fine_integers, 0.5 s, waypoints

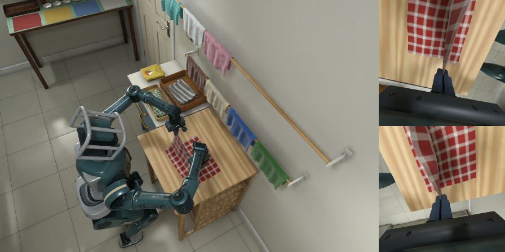R 482 -212 175, 3 0 -100, 100 -2 3, 2. L 479 57 177, 4 -1 -100, -100 2 -4, 2. Base. Camera 66 -754 1510, 31 50 -81, 87 -49 3
48177,-21167,17457,22244,21872,249,198,47866,5708,17675,-21862,22243,-454,197,0,0,0

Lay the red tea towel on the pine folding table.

57350,-21342,7844,22318,22063,-76,298,57048,5675,8138,-21924,22361,-128,296,0,-2,0
